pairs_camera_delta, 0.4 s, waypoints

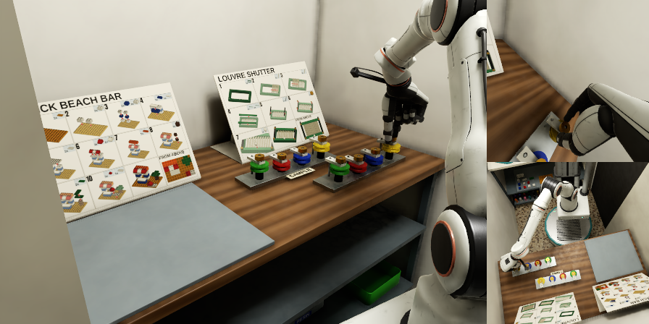R 470 -87 1189, 2 91 42, 66 -33 67, 15, tips 22 40 178, 23 90 179, 9 63 98, -14 60 88, -31 57 80. Base. Camera 1330, -1 -91 -41

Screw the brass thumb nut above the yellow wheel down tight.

position x=+0 y=+0 z=+0 grip=-12 thumb thumb_x=-20 thumb_y=+9 thumb_z=-1 index index_x=+19 index_y=-8 index_z=-1 middle middle_x=+0 middle_y=+0 middle_z=+0 ring ring_x=+0 ring_y=+0 ring_z=+0 little little_x=+1 little_y=+0 little_z=+0 | base forward=+0 left=+0 turn_left=+0.0
